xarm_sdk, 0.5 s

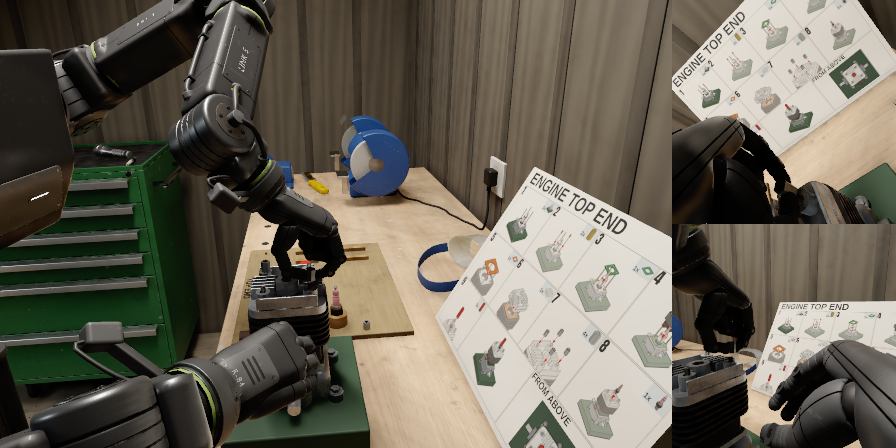R 482 -99 175, -18 76 -63, 79 49 36, 11, tips 13 27 105, 18 51 105, 3 51 105, -10 52 102, -23 53 92. L 496 27 196, 0 0 -100, -93 -38 0, 1, tips 15 -28 90, 16 -46 92, 5 -37 55, -8 -35 49, -18 -35 44. Base. Camera 625 -479 462, -18 92 -35, 98 18 -4
right.set_servo_cartesian([481.5, -99.0, 174.9, 149.8, -43.7, 143.5])
right.set_gripper_position(114)
right.move_thumb(12.7, 27.4, 104.5)
right.move_index(17.6, 50.9, 105.4)
right.move_middle(3.4, 50.8, 105.1)
right.move_ring(-10.4, 51.5, 102.4)
right.move_little(-23.2, 53.1, 91.6)
left.set_servo_cartesian([495.7, 26.7, 196.1, 179.8, 0.1, -68.0])
left.set_gripper_position(14)
left.move_thumb(14.8, -27.8, 89.9)
left.move_index(15.9, -46.3, 91.9)
left.move_middle(5.0, -37.3, 54.6)
left.move_ring(-8.3, -35.3, 48.5)
left.move_little(-17.8, -34.7, 43.9)
base.move(0.0, 0.0, 0.0)

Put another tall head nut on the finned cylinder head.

right.set_servo_cartesian([481.6, -98.8, 174.9, 149.9, -43.6, 143.4])
right.move_index(17.6, 51.5, 105.8)
right.move_middle(3.4, 50.9, 105.2)
right.move_ring(-10.5, 51.4, 102.4)
right.move_little(-23.1, 53.6, 91.7)
left.set_servo_cartesian([493.9, 27.5, 189.7, 179.8, 0.1, -68.0])
left.set_gripper_position(0)
left.move_thumb(15.4, -32.2, 88.3)
left.move_index(16.6, -41.9, 89.7)
left.move_middle(5.0, -37.3, 54.5)
left.move_ring(-8.5, -34.8, 48.8)
left.move_little(-17.5, -34.7, 43.8)
base.move(0.1, 0.0, 0.0)
